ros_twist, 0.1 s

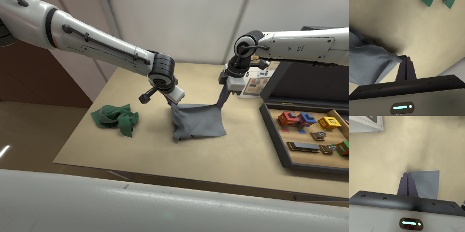R 528 -171 854, -1 1 -100, -100 0 1, 2. L 523 66 862, 45 0 -89, 51 82 26, 2. Base. Head 6 54. Camera 142 7 1268, 58 6 -81, 10 -100 0

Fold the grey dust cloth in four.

right_twist: {linear: {x: 0.059, y: 0.002, z: -0.042}, angular: {x: 0.00, y: 0.00, z: 0.00}}
right_gripper: {position: 0.000}
left_twist: {linear: {x: 0.076, y: -0.003, z: -0.070}, angular: {x: 0.20, y: -0.13, z: -0.34}}
left_gripper: {position: 0.000}
cmd_vel: {linear: {x: 0.000, y: 0.000}, angular: {z: 0.00}}
head: {pan: 0.00, tilt: 0.00}
